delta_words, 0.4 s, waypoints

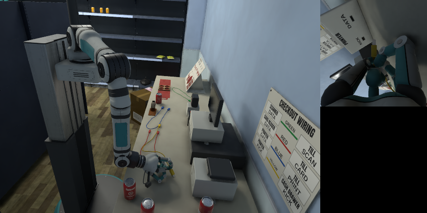R 92 713 709, 91 37 16, -24 17 96, 28, tips 0 29 101, 18 -10 106, 6 6 134, 17 -23 69, -6 -3 133. Base. Camera 760, 2 46 89, 100 -5 0

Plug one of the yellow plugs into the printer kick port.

R right 1 down 7 away 3 tipaway 3 ccw 1 tipright 2 open 4t500500499i500500500m505507500r499502514l491498501 B500500500
